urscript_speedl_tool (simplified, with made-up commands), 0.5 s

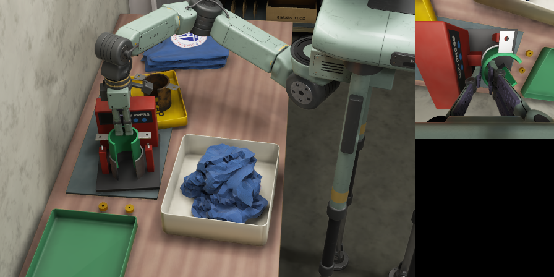R -244 1207 1346, 0 100 -1, 4 -1 -100, 12. Base. Camera 1354, -1 68 73, 100 2 0

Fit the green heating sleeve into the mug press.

speedl(in_tool([0.000, 0.000, 0.009, 0.00, 0.00, 0.00]), a=5)
rq_move(255)
set_base([0.000, 0.000, 0.000])
